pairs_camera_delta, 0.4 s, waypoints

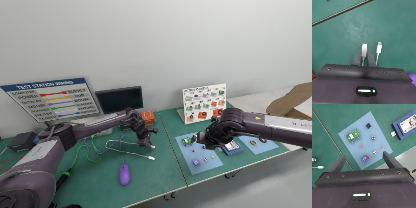R 262 216 573, 8 52 85, 98 14 -17, 110. L -35 279 694, 33 78 54, -22 62 -76, 15. Base. Camera 708, 0 -77 -63

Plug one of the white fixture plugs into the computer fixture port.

R: position x=+0 y=+0 z=-1 | L: position x=-57 y=-45 z=-28 rotation rx=+0.2 ry=-16.3 rz=-13.2 grip=-15 | base forward=+0 left=+0 turn_left=+0.0
